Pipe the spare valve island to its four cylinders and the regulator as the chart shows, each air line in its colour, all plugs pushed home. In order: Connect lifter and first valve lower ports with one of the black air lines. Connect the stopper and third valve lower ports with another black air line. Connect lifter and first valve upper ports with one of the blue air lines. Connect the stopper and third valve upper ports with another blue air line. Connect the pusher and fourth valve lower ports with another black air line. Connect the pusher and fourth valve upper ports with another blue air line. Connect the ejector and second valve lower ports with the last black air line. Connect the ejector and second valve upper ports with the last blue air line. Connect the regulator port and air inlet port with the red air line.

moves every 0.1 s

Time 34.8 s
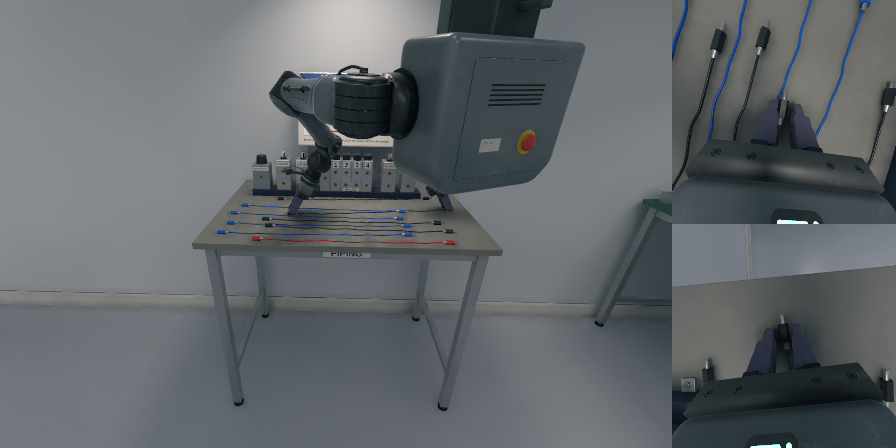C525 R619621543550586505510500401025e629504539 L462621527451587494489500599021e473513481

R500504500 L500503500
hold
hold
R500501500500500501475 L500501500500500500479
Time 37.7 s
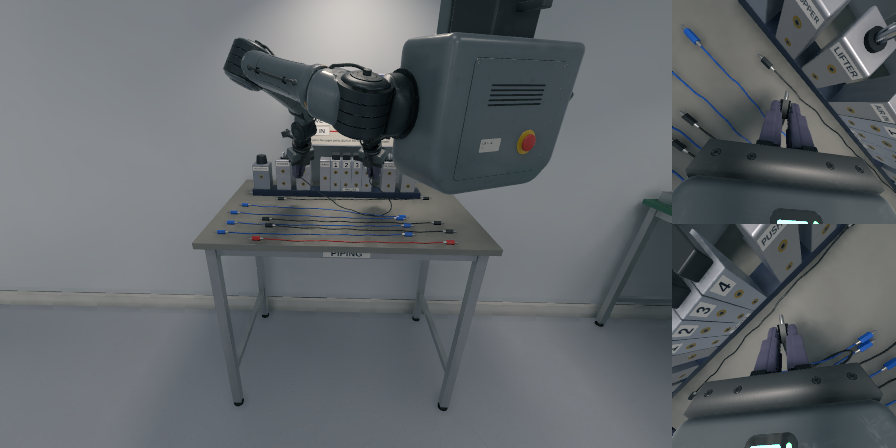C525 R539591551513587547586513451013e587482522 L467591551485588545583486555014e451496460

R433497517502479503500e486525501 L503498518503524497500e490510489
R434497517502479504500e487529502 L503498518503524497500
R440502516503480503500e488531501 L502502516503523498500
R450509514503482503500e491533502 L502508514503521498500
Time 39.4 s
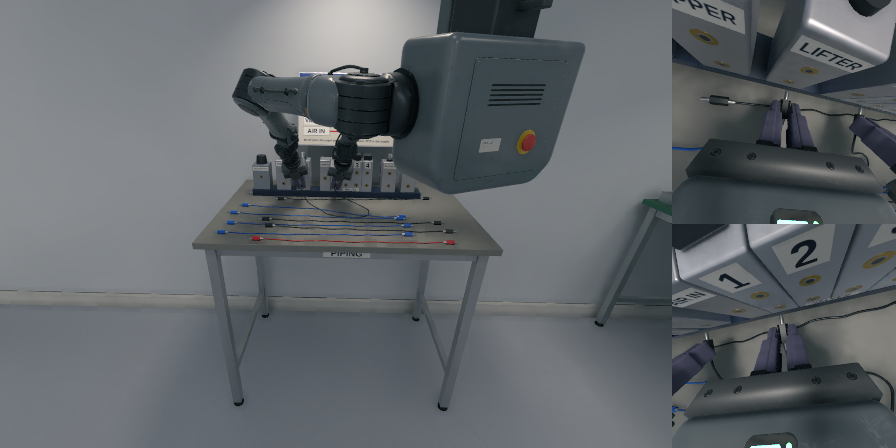C525 R505608566483585550598521499013e580511525 L469608566518585550598479501014e453512465

R500500505 L500499507
R500500507 L501499508
R500500507 L500500507
R500500507 L500500507
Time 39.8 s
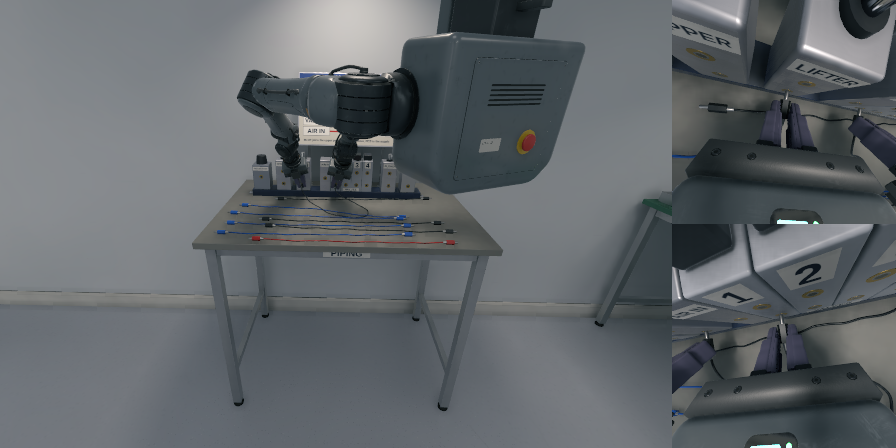C525 R505608569483585550598521499013e580512525 L469608569518585550598479500014e455513467

R501500507 L500500507
R500500506 L500499505
R500500504 L500499504
hold
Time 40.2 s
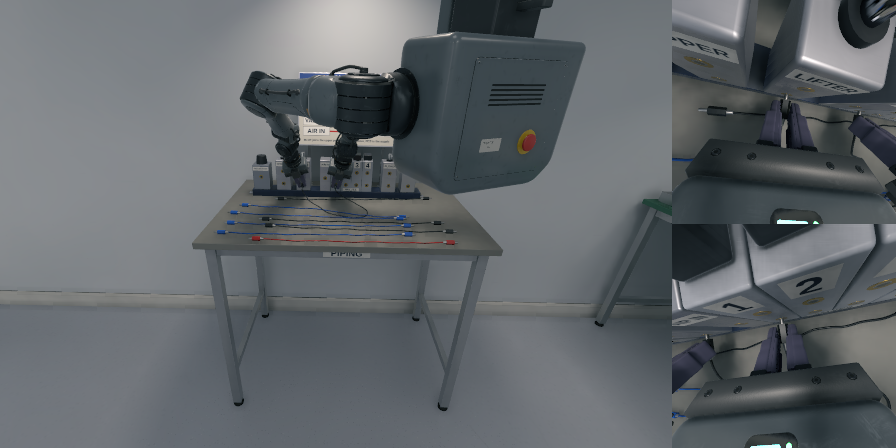C525 R505609570483585550598521498013e580512525 L469608570518585549598479500014e457513468

hold
R500499507 L500498507
R500498511 L500498511
R500497513e503505502 L500497513
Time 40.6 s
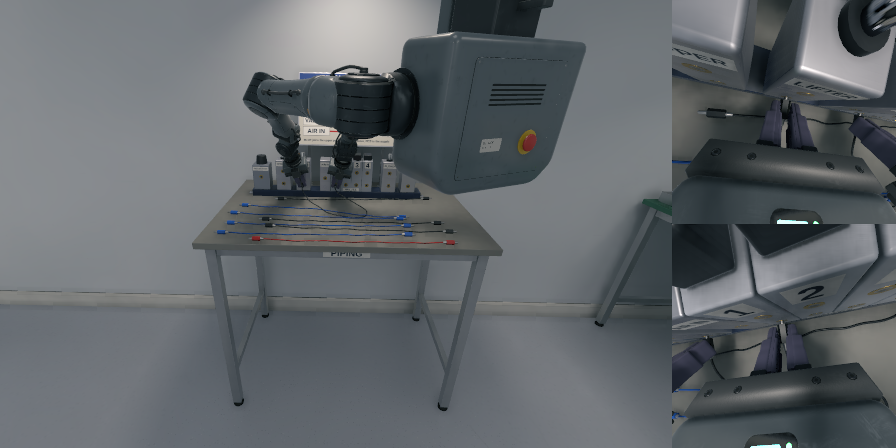C525 R505609571483585549598521499013e580512525 L469608571519586548598479501014e458514470

R500496514e503508502 L499495514
R500496514
R500496510 L499495509
R500498504 L499497504e498496498
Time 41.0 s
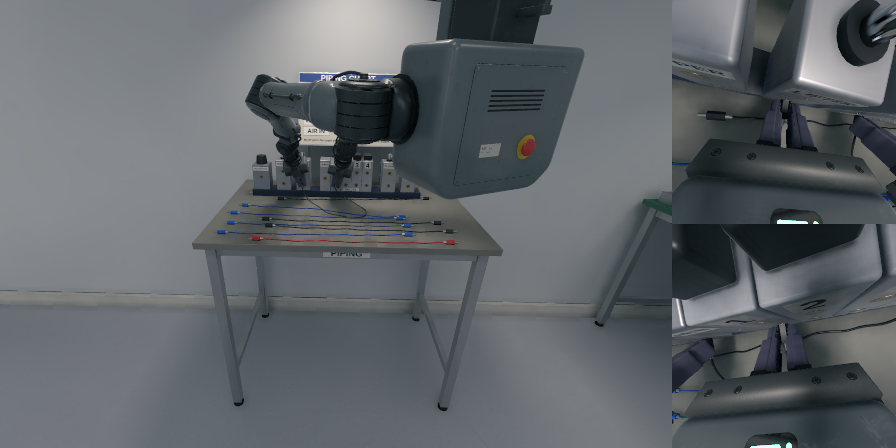C525 R505609572483585549598521499013e581514525 L469608572518586548598479501014e459515471

R500500499e500500500 L500499499
R500500498e500504499 L500500498
hold
hold
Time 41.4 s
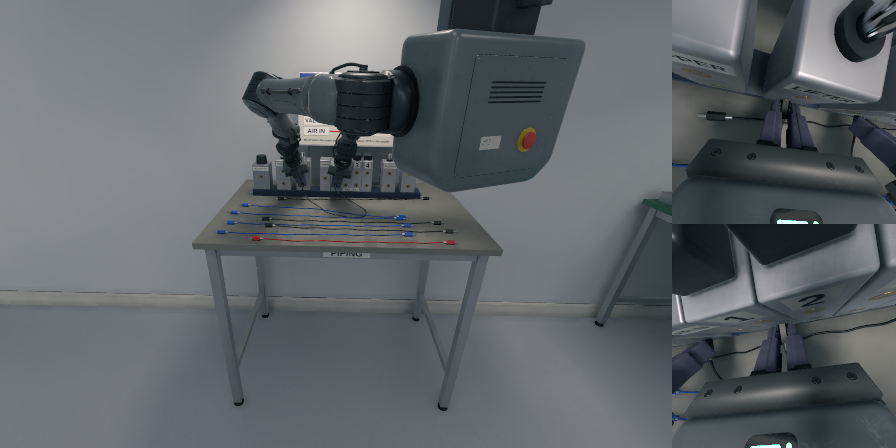C525 R505609572483585551598521498013e581515525 L469608572518585550598479501014e458513470

hold
R500500498500500500515 L500500499500500500514
R500500498500500500512 L500500498500500500512
hold
hold
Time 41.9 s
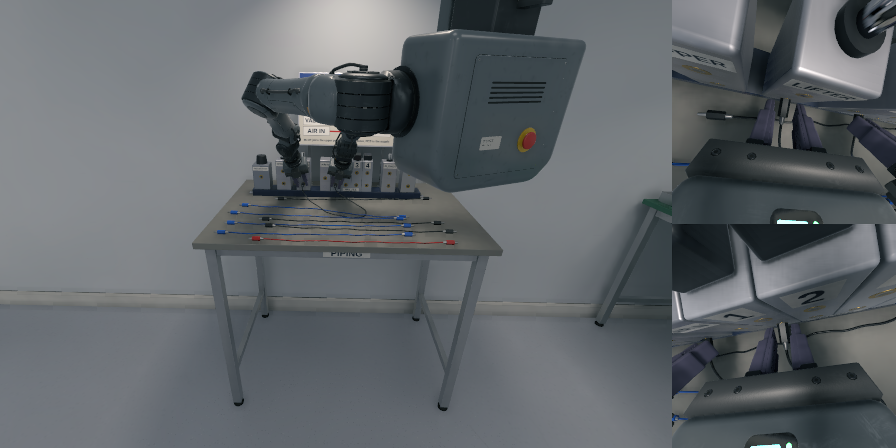C525 R505609571483585550598521499025e581515525 L469608571518585550598479501028e457513469

hold
L500500501
R501499500 L500500500
R501496497 L499497497
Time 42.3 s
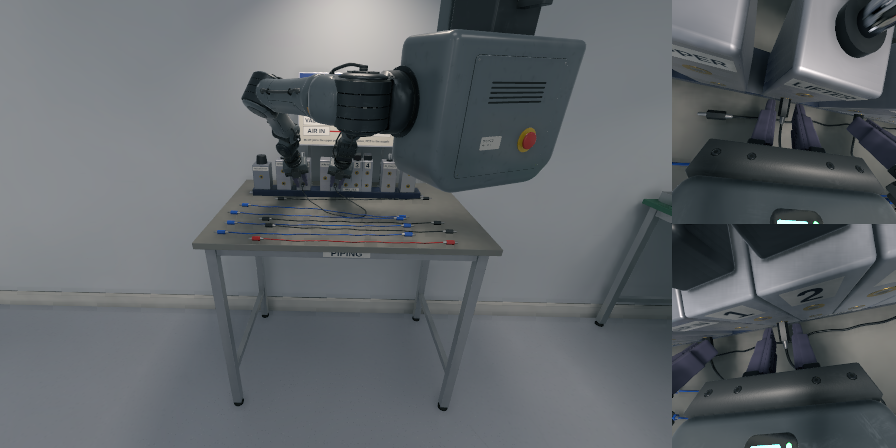C525 R505608571483585551598521498025e582514525 L469608571518585550598479501026e457513469

R502492493500501500500 L498492493
R506487486498504501500 L497487485500496500500
R513484478496507502500 L496484479500492500500
R528488478493513503500 L494487480500486500500
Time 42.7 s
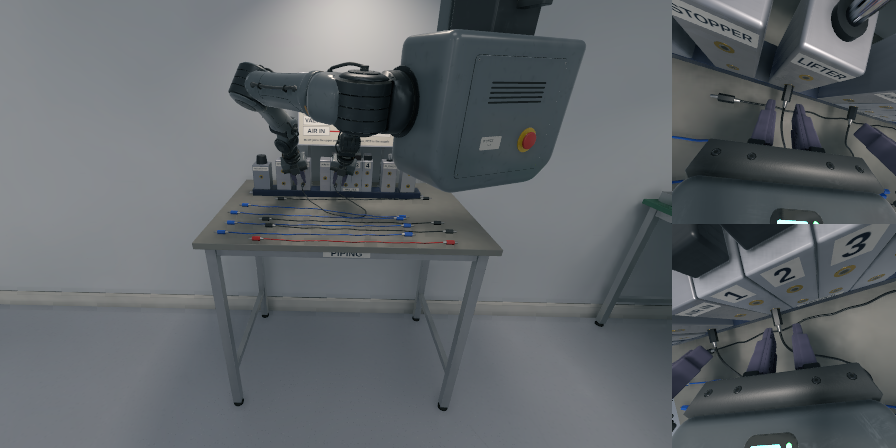C525 R509602563484586548597523490025e585510528 L467602564513585552597479509026e452508463

R543493483491518504500 L493492485499481501500
R557499490489521505500 L493497493499479501500
R565503495489522506500e554498522 L492499499499478500500
R568504497488522505500 L491501500499477500500
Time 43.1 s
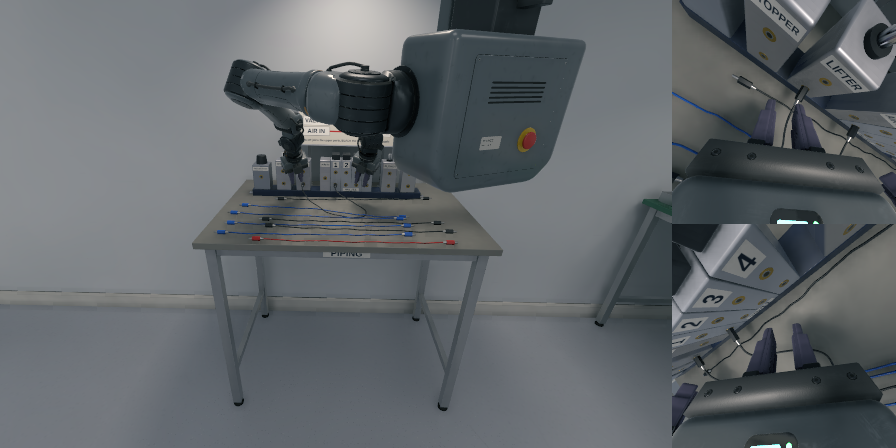C525 R535602559490592539586527457025e605508536 L464601561496585552589480541026e449507460

R567504496488522505500 L490500500499477501500
R567504496488522505500 L490501499499477501500
R567504496488522505500 L491501499499477501500e512502513
R567504496488522506500e569502497 L491500498499477501500e514500516
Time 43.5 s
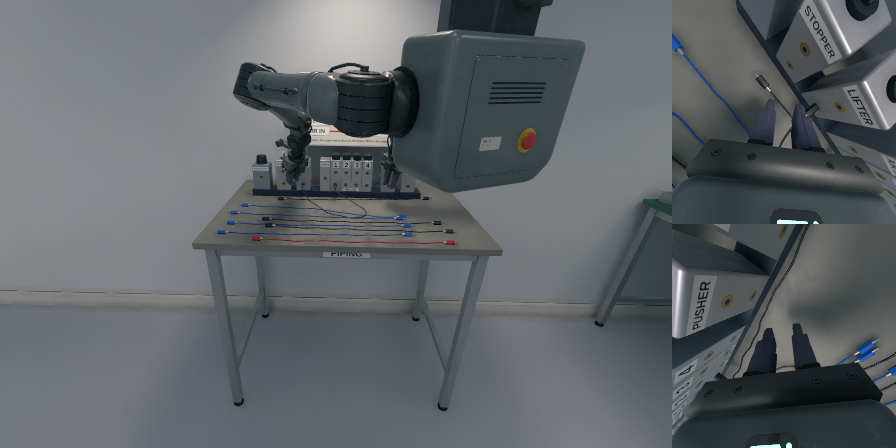C525 R564603557493597525564524427025e633510540 L459601561477586546570481569026e453508465

R567504496488522506500 L491499498499477501500
R566503496489521505500 L491500498499477501500
R564504497489521505500 L491501498499477501500
R558504501489520505500 L492502499499478501500
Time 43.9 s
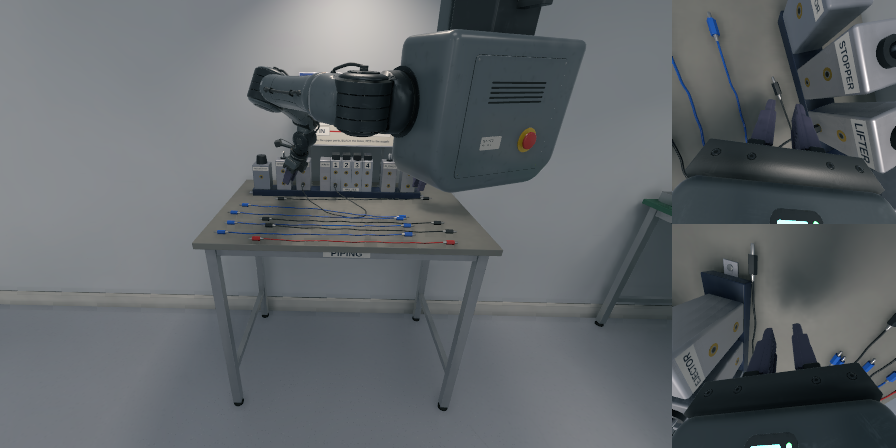C525 R592605555490599511534514407025e664512532 L455601560462586534541483589026e460510472

R549506507490519505500 L494505501499480501500
R533509519491516504500e522501487 L495509505499482501500
R517511529493513503500 L498513507499485501500
R507511533495511503500 L499513508500489501500
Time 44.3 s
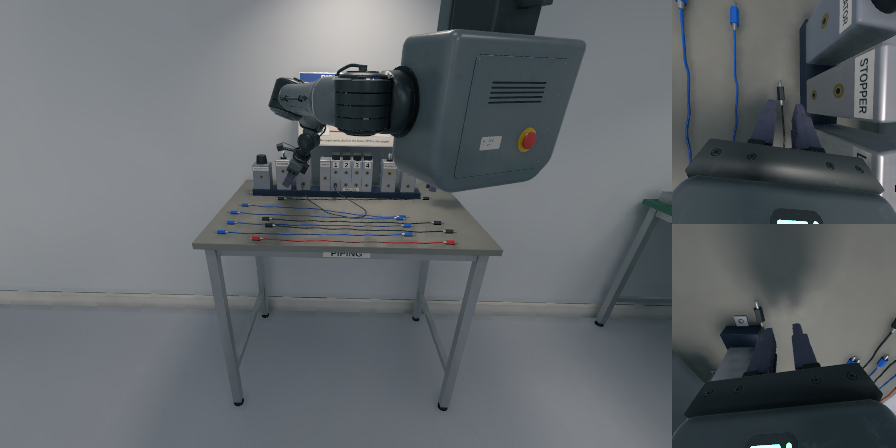C525 R605609564485599502511504401025e674513527 L454605563454586523518484597026e472516480

R503512530496509502500 L499514507500491501500
R502510522497505501500 L500513504500494500500
R500506514499502501500 L501510503500497500500
R500504507 L500506501
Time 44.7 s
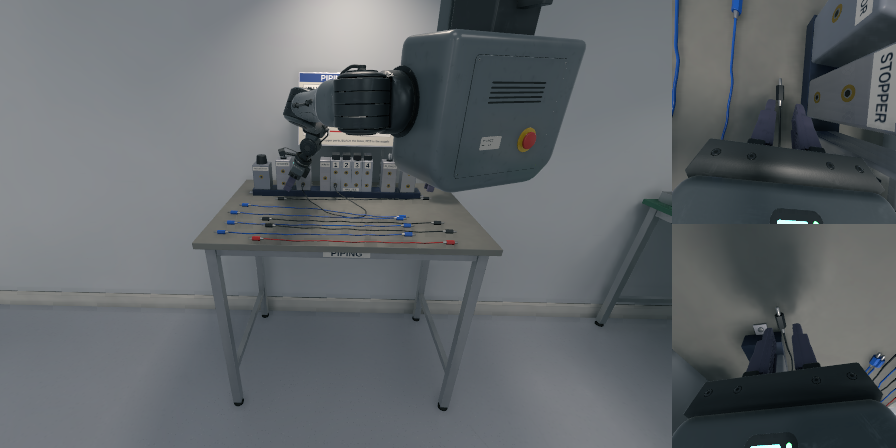C525 R606613572483599499504500400025e670516529 L454610564452586519510484598026e481522484

R500502504500501500500 L500505500
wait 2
L500500500
hold
R500501500500500500496 L499501500
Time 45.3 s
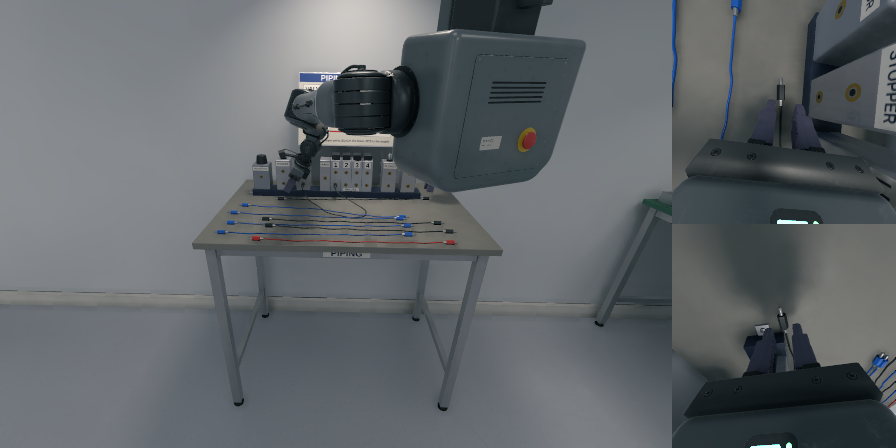C525 R606613573483599499504500400025e669516529 L454611564452585519510484598026e482523484

R500505500 L495504501501499500500
R500509500500499500500 L490508501502498500500
R500513500 L485513501503496500500
R499516501 L484517501503496500500
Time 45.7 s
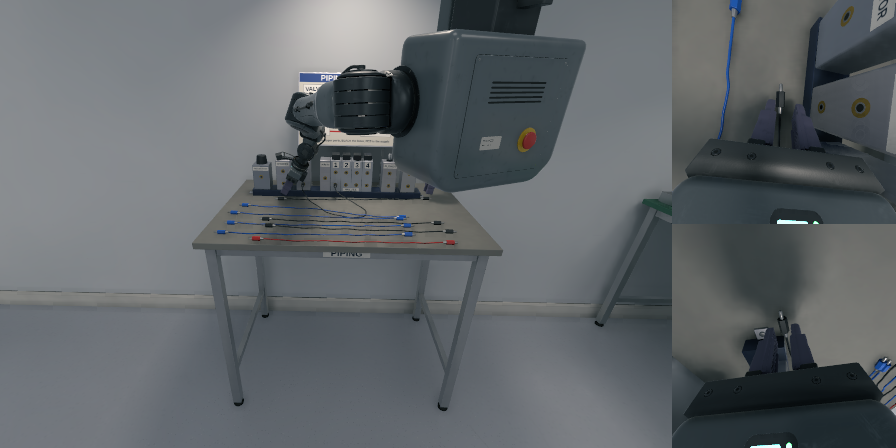C525 R606616573483599499505500400021e669518530 L450615565451585520507481598026e482526484

R499515501 L489516501502497500500
R500512500501499500500 L495513501
R501509500 L499510501
R500506500500500500495 L500508500500500500475
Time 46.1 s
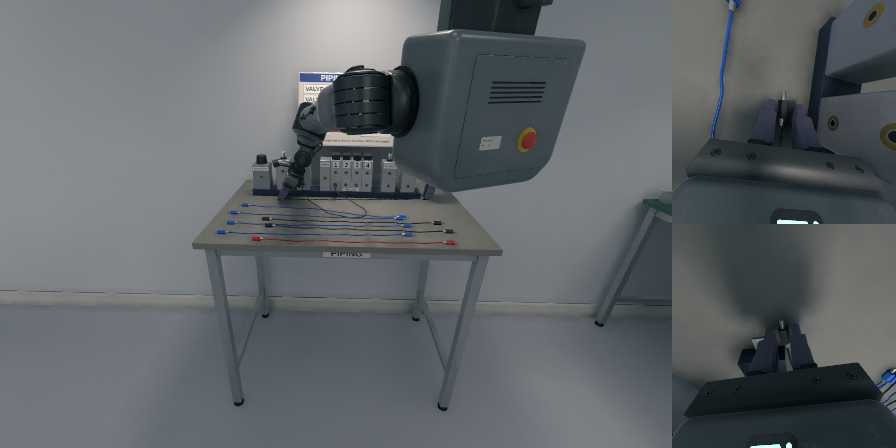C525 R606622574483599500505501400021e667520530 L447621565451585520504480598026e487532484

hold
R500501500 L500503501
hold
hold
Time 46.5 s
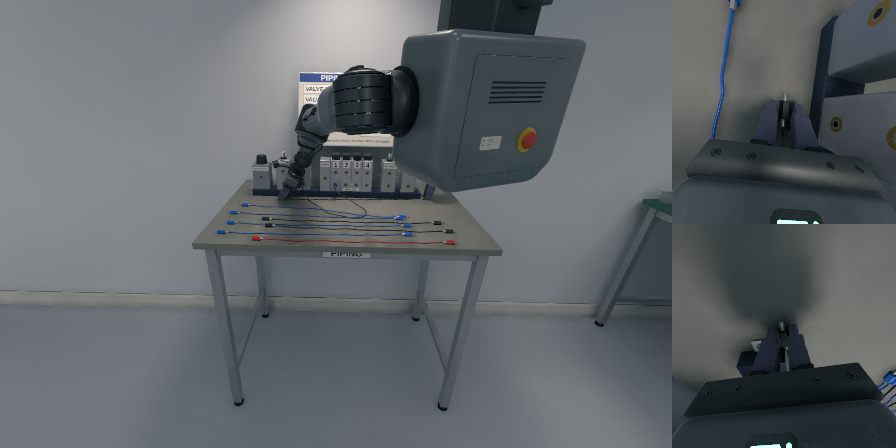C525 R606623573483599499505500400016e667521530 L447621565451585519504480598015e489533485

hold
R500500499
R500500495
R500500489500501499500
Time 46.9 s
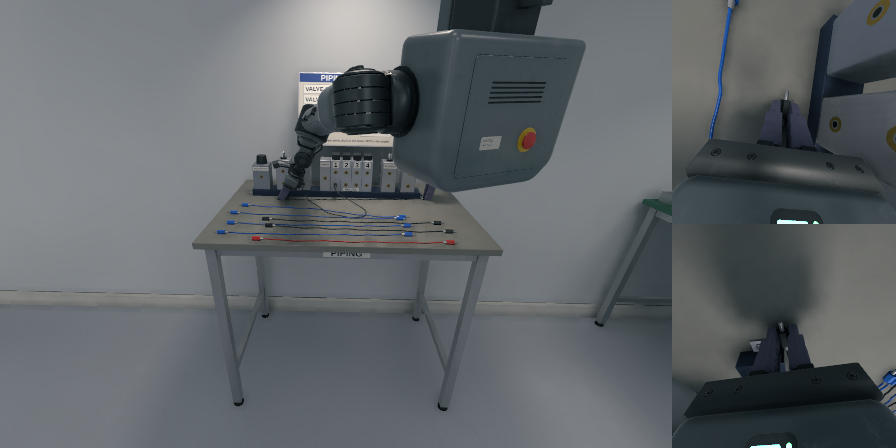C525 R605623573483599499505500400016e667521530 L447621565451585519504480598013e489533485

R500500482500502497500
R499501477500503495500e501497500
R498502476500503490500
R498501478500502484500
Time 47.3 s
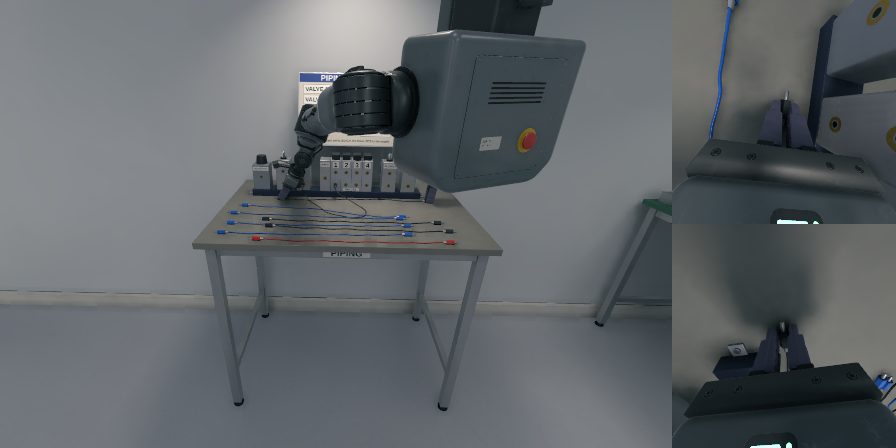C525 R605623565489599500502500400016e667520530 L446621565450585520504480598013e488533485

R497500483500502479500
R496499488500502475500e439495520
R496498491500502473500e425488518
R496498493500502473500e418485511
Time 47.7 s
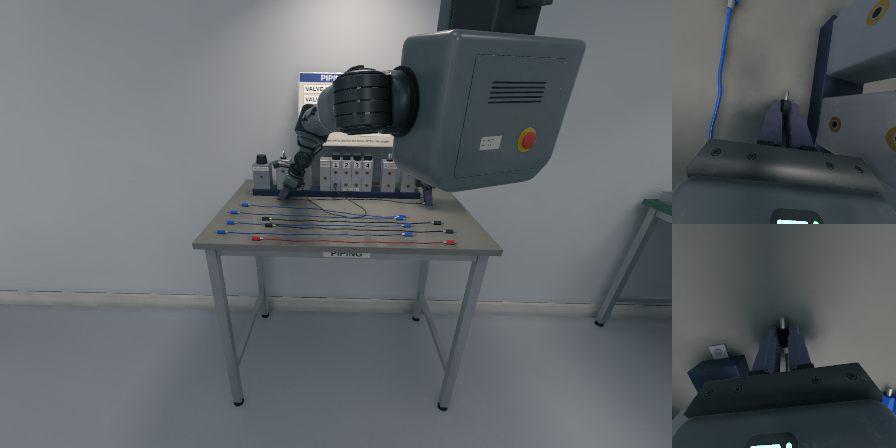C525 R604623558527596499498500400017e643517538 L446621566451585520504480598013e489533485

R497498494500501478500e429491504
R497498495500501484500e448496498
R499498497500501491500e471500498
hold
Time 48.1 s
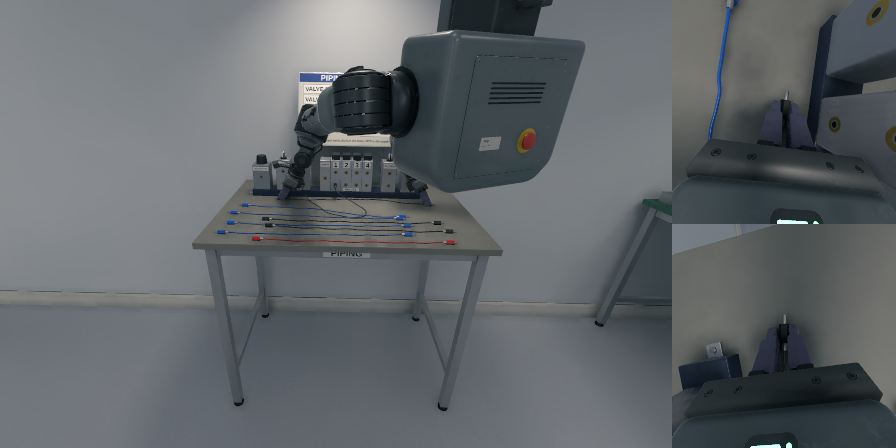C525 R602622556550587499496501400016e620515539 L446621566451585520504479598013e488533485

R501500500
hold
hold
R501501499e498497500
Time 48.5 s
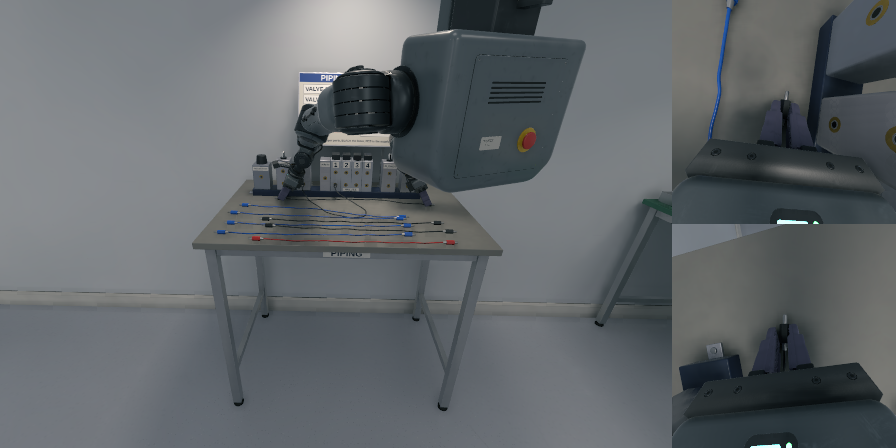C525 R602622556550587499496501400016e620515539 L446621566451585520504479598013e488533485

Re495495501
R501501500
R502502500e498497500
R502502500500500500497e498498500
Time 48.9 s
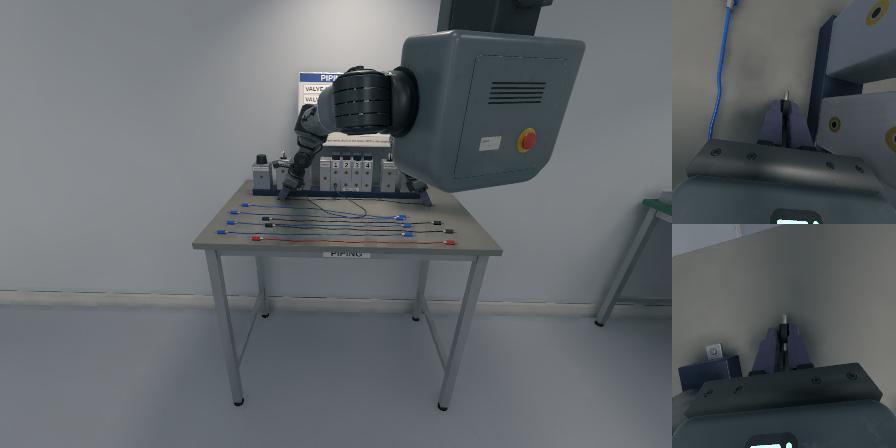C525 R603622556550587499496501400017e619513539 L446621566451585520504479598013e488533485

R502502500500500500509e499500501
hold
R501502500500500500490
R501502500500500500493
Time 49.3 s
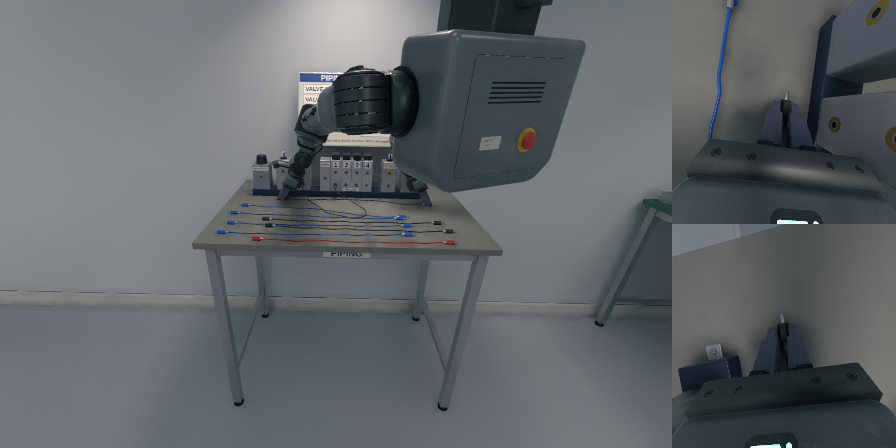C525 R603622556550587498496500400016e618513539 L446621566451585520504479598013e488533485

R501502499500499500484
hold
hold
hold
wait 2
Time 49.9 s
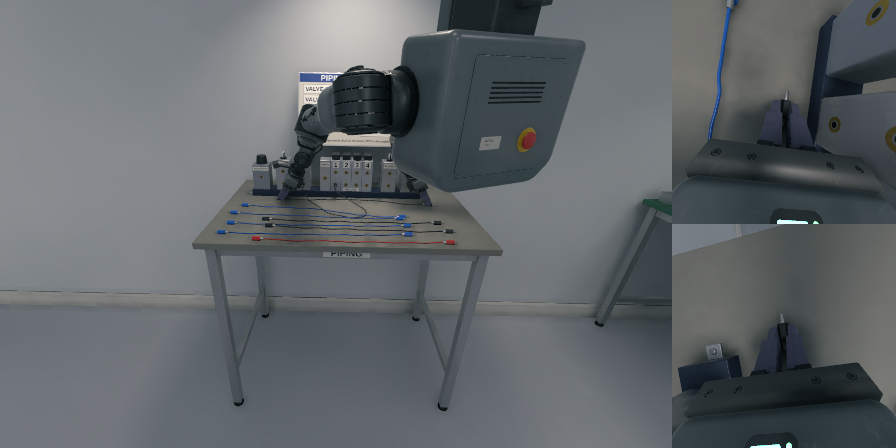C525 R603622556550587498497500400013e619512539 L446621566451585520504479598013e488533485

R501497499 L501497498
R499489499 L501492497500501500500
R494475500500496500500 L500484494500504500500
R488464500500492500500e486458495 L500479488499508500500
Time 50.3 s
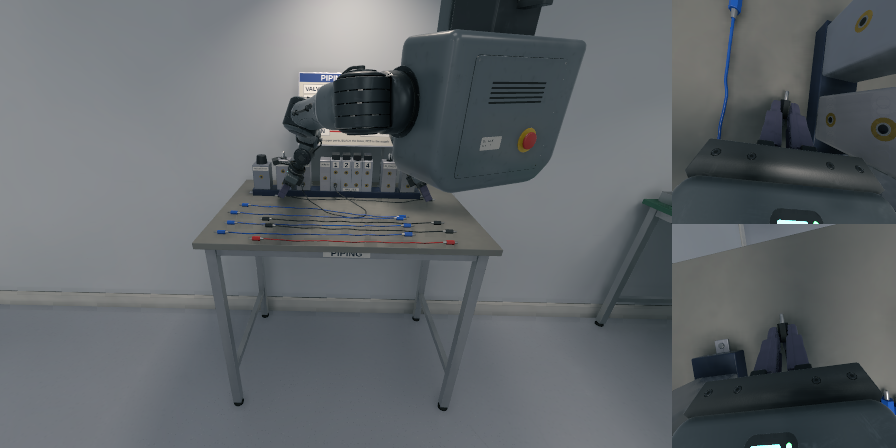C525 R602617556550587500499500400013e620509539 L447618564451585521507479598013e480528483

R480458498500487499500e479449491 L500478482499513501500
R473457498500482499500e480459489 L501480480498517502500
R462468499500478499500 L501486485497521502500e466474477
R451479501500476500500e462480484 L501491494497524502500
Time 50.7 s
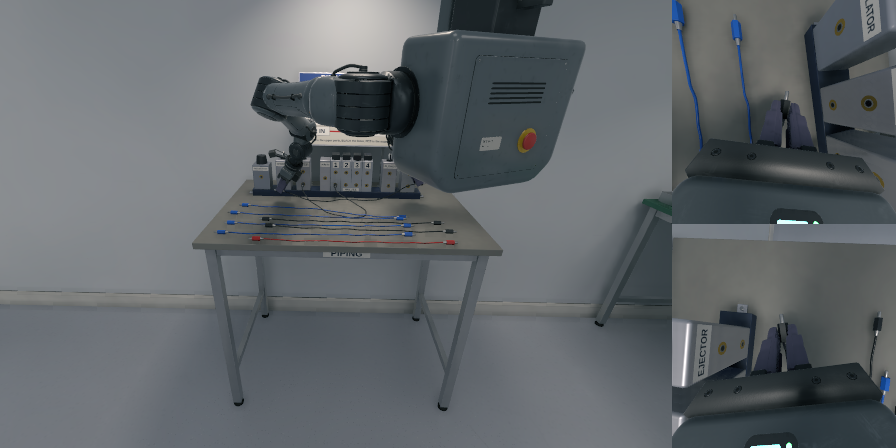C525 R587599555548586515530500405013e609491535 L447609557456584532536483592013e462516473

R442488501500475500500e454485480 L499494500497525502500
R439493502500474500500e456491479 L499497503498525502500
R438495502500473500500e459497479 L500497504498526503500
R438495502500473500500e466502481 L500497504498526503500e486495485
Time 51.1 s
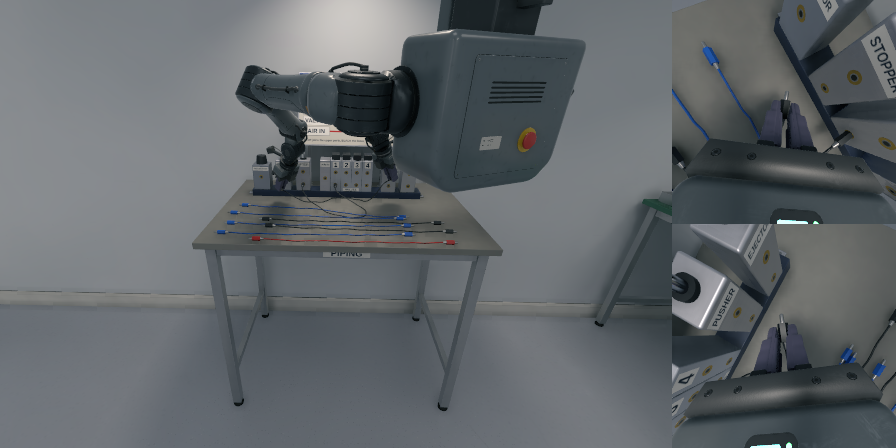C525 R560595557539586533565500424013e590487526 L447607558468584544569489571013e455510466

R437494502500473500500 L500497504498526502500e485500485
R438496502500473501500 L500497503497526502500e488500486
R444500502500473501500e482511490 L500497504497526503500e489502488
R454507503500474501500e491518499 L501499505498525503500e493503491
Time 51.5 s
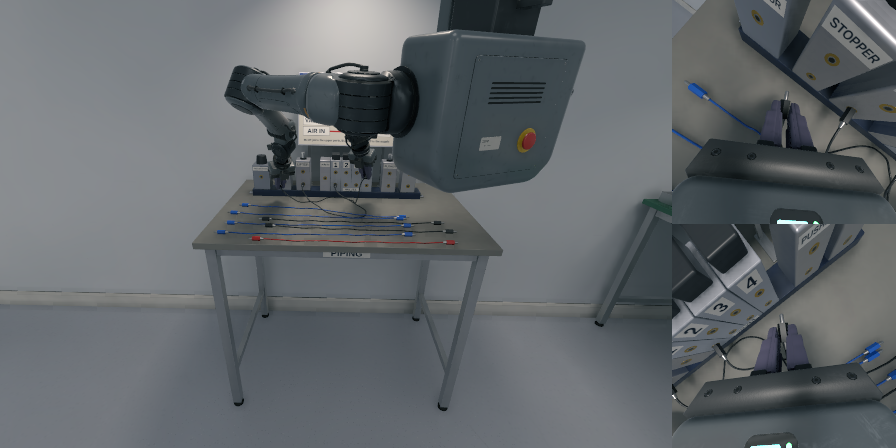C525 R537594558524587544588499452013e578489519 L447606559481585549590495544013e449510460

R469518506501474501500e502520508 L502501507498525502500
R483528508501474500500e513524516 L502503508497525502500
R494530509500477500500e517523518 L503503509498522502500
R499527509500482501500e517519516 L503502508499517502500
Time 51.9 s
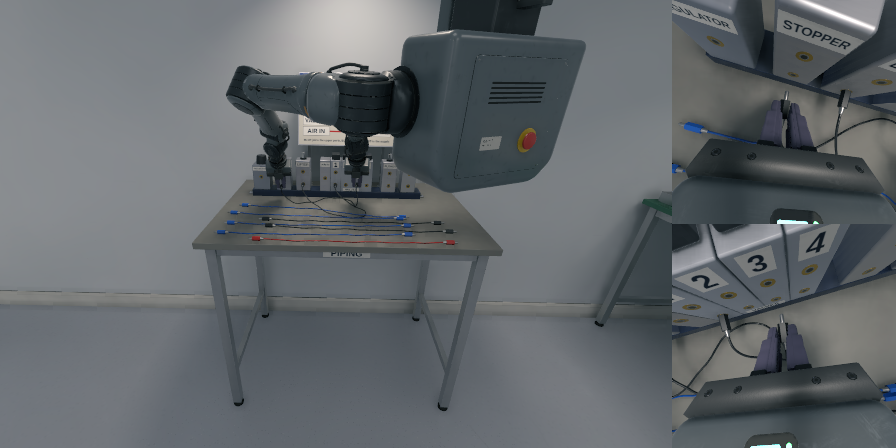C525 R527605561505586550600499492013e580499524 L448607563498586551600499506013e450510461

R500518508500489501500e515514512 L501502507499511501500e504508505
R500508507500495501500e510510508 L500501507499505500500e504509505
R500502506e507507505 L500501505e504506504
R501501504e503505503 L500500504
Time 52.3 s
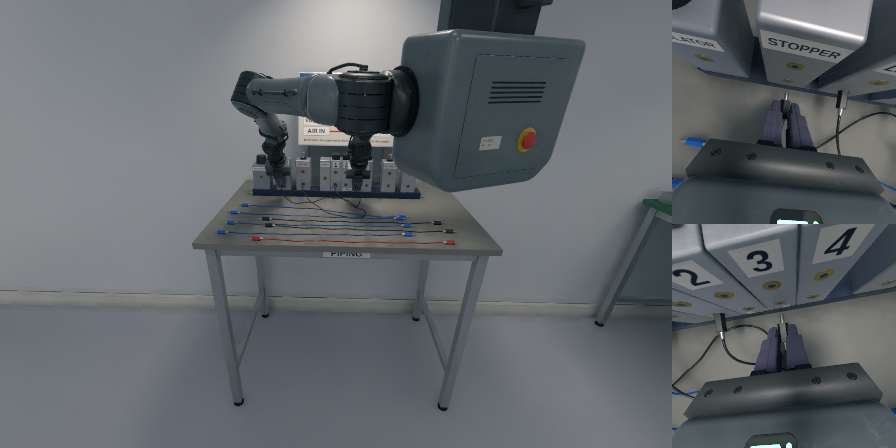C525 R527609564500586550600500499013e585504527 L449608566501587550600499498013e452513463

Re502504502
hold
hold
hold
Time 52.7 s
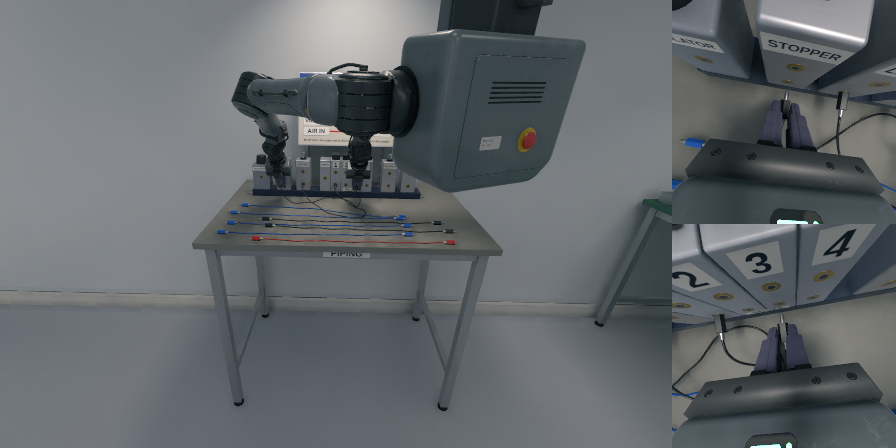C525 R527609564500586551600500499013e586505528 L448608566501587550600500499013e452513464

R500500505 L499499504
R500499509e503506503 L499499508
R501499510e505507504 L500500509
R501500508e505505503 L500500507
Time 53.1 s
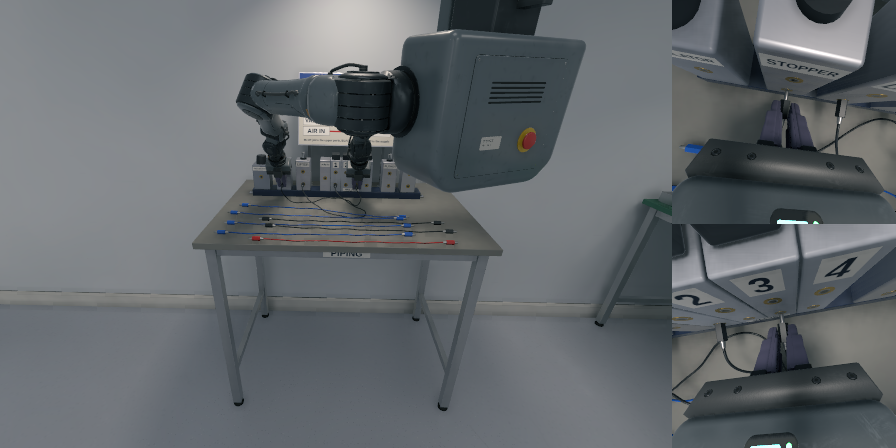C525 R528609568501586550600500499013e587507529 L448607569501587550600499499013e454514466

R499500507e501503501 L500500507
R499500507e500501500 L500500508
R500499506e502502501
Re500502501
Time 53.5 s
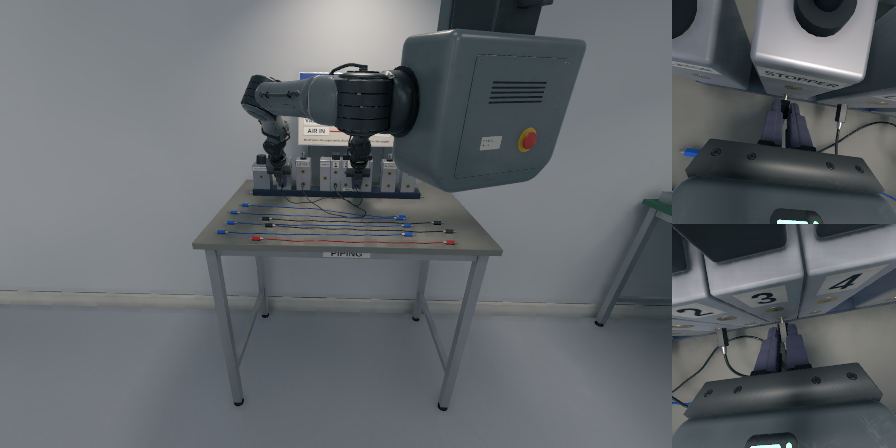C525 R527609569500587550600500499013e588508529 L448608571501587549600499499012e457515468

hold
hold
R500499507 L500498507
R500498512 L500497512
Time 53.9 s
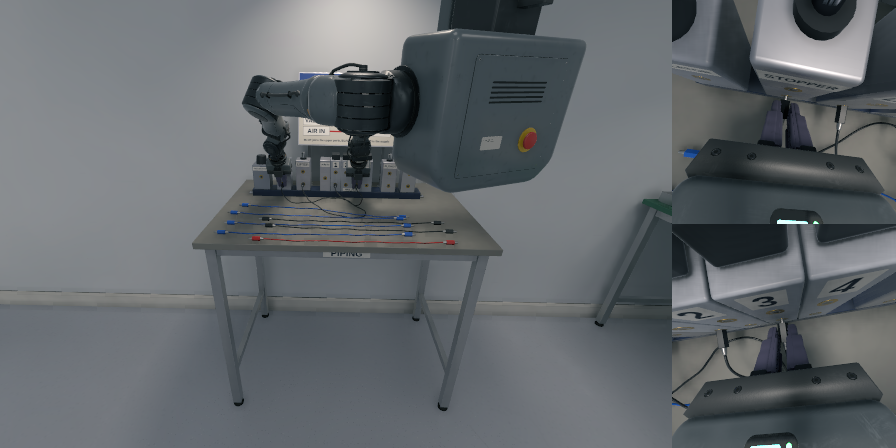C525 R527609570501587550600500499013e588508529 L448608571501587549600499499012e457515469

R500497514 L500496514
R500496515 L499496515502500501500
R500496513 L499496513
R500497510
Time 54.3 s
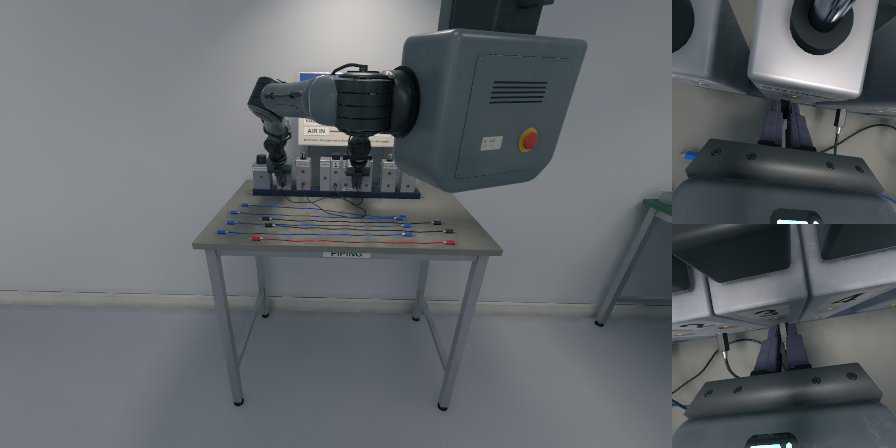C525 R527609571501587549600500499013e588508529 L448608572501588547600500498012e460516471

R500498505 L500498505
R500500500 L500500500
R500500499 L500500499
hold
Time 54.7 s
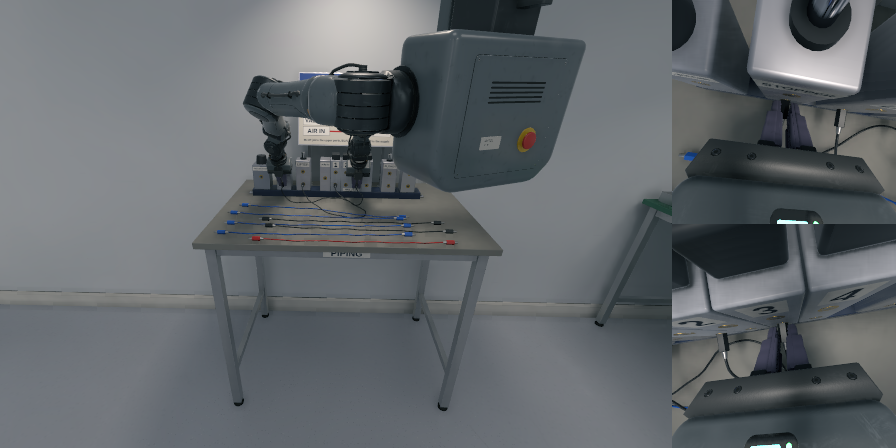C525 R527609571500586550600500499013e588508530 L448608572500587549600500499012e458516470

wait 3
R500500499 L500500499
hold
L499501498
hold
hold
R500500498500500500514 L500501498500500500514
R500500498500500500512
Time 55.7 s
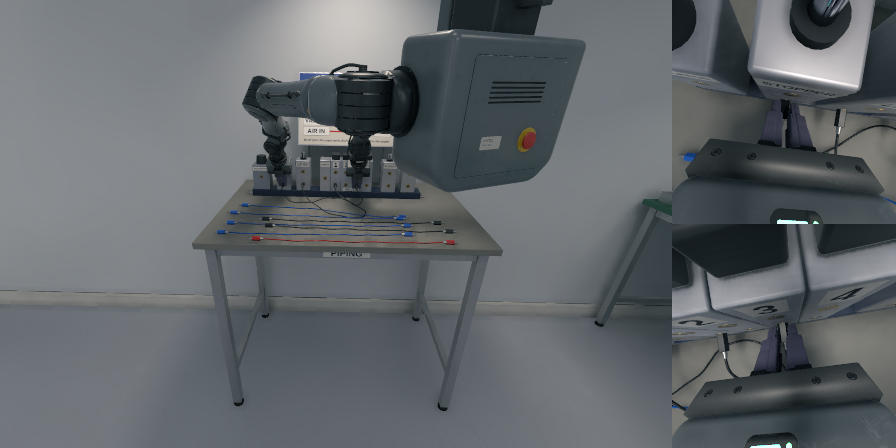C525 R527609571500586551600500499013e588508529 L448608572501587550600500498012e457516469

hold
R500500499
hold
hold
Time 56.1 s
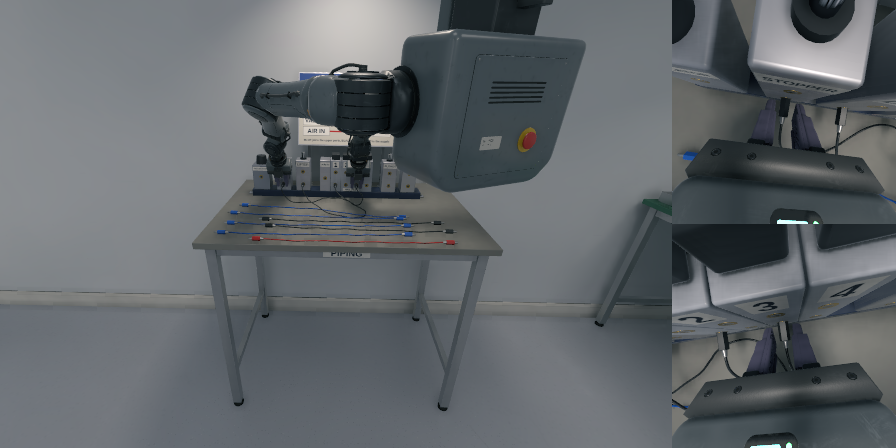C525 R527609571500586551600500499025e588508529 L448608572501587550600500498026e457516469

R500498499 L499497499
R500494495 L500493496
R500489490500503500500 L499489490500498500500
R501484483500507500500 L499486483500494500500
